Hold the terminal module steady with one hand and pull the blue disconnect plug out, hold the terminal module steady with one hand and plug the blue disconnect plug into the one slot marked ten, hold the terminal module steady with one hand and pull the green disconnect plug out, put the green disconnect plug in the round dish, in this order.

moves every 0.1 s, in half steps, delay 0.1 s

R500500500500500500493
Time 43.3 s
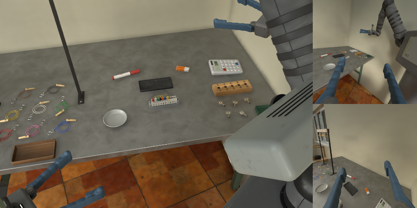C545 R558611472427507568565475572124e558548390 L457642339572507569569498428124e455693251

R488510499497496498500 L513506515502504497500
R472526496495492494483 L532516540505512494500
R454544494491484488500 L556528571507522488500
R438560492488480483475 L574540598508528483500e532520583
R430570489488476480500 L585546612509530482500e541520597
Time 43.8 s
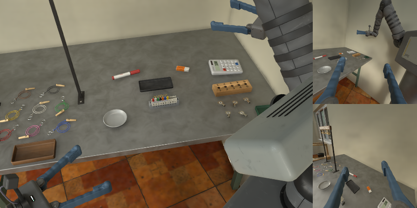C545 R553615471424512564560475576101e556550391 L462645346577502564564497423124e457695255

R424576487486476479490 L591550621509528482500e546516601
R424578487486474479500 L591550624507524485500e544510597
R426578488484474478490 L590552625504518488500e545504593
R426580488484474478500 L586552627501508493500e548502588
R429580488484474478490 L584554631497500498500e552502580
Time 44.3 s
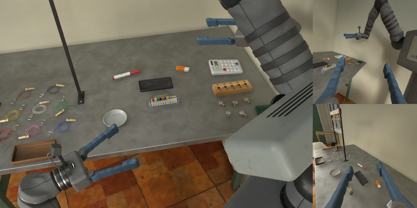C545 R538630469417529548542475587077e545558393 L480655371587489548548495412124e465697275

R430582486486474479500 L581554634494490501500e559504571
R431582487485474481489 L577556636491480505500e565506563
R431584487485474481500 L575558639487470510500e577510554
R434584487484474478490 L569560640483458515500e586512546
R437586487484474478500 L565560644480448520500e596514539
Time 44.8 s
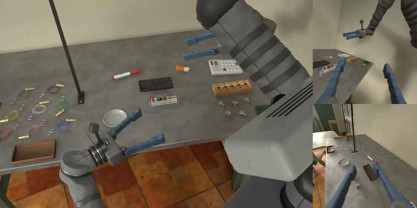C545 R524647466415545529522480596051e535570394 L496666398582493556556492417124e476698290

R439588488484476478500 L557560645477438523500e594512529
R452572490488480483500 L541546617481446521500e547508511
R471546495 L522526573489462514500e483500489
Le427492474
Le398482469
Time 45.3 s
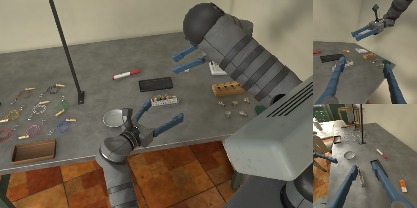C545 R514661464419557512506487599046e528581396 L506675421561510579579492440124e488699296

Le388472469
L496502499e386462475
Le389452480
Le393444485
Le398438492
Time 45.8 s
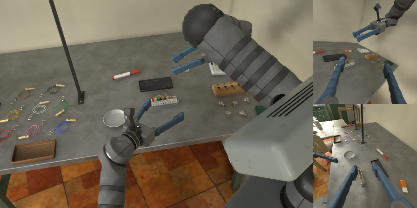C545 R514662464419557512506487599046e528582396 L506676422558511580581492442124e467694290

Le404430496
Le410426501
Le418422505
Le427420509
Le436420511
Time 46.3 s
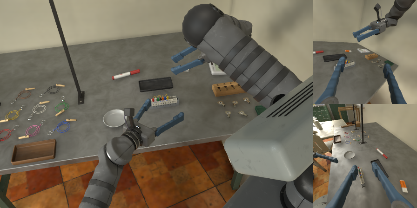C545 R514661464419557512506487599046e528581396 L505676422558511580581492442124e448680289

Le446424514
Le456432514
Le466440514
Le475450513
Le479456511
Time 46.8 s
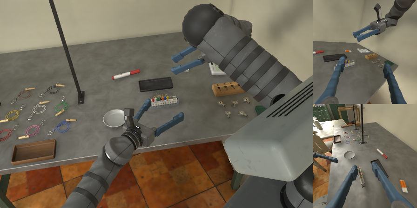C545 R514661464419557512506487599046e528581395 L505676422558511580581492442124e437665291

Le484462511
Le487468510
Le488472509
R496508499498498499495 L503504512498494503500
R482530497495492494500 L514518551490472510500
